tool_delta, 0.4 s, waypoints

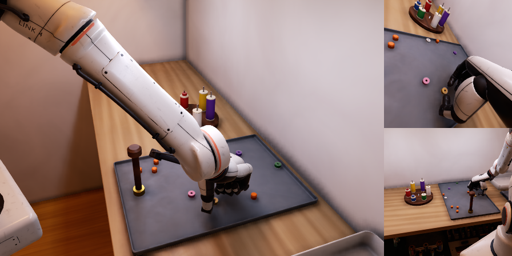R 66 580 576, 1 100 3, 46 -3 89, 12, tips 24 43 154, 25 91 156, 9 62 105, -14 57 94, -31 55 84. Base. Camera 603, 0 53 85, 100 -1 0

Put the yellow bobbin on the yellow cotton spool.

R501507512500500500501t500500500i500499500m500501500r500500500l500500500 B500500500
